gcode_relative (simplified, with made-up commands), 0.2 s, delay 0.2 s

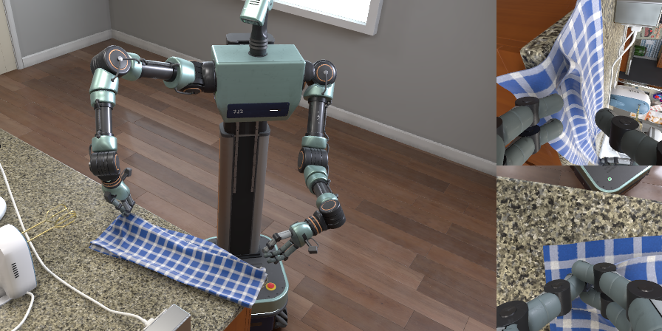R 409 -489 981, -25 14 -96, 54 84 -2, 0, tips 0 -4 145, 12 2 147, -12 7 147. L 646 -51 968, 26 -89 -37, 19 -33 93, 26, tips 0 22 145, 12 -21 146, -12 -21 146. Camera 1742 -362 2061, -81 17 -56, 17 98 6

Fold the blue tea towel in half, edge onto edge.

T1 G91 G1 X0.0 Y0.0 Z0.0 A0.0 B0.0 C0.0 S0.1
T2 G91 G1 X-8.2 Y18.6 Z6.5 A0.1 B-0.2 C-0.1 S25.6
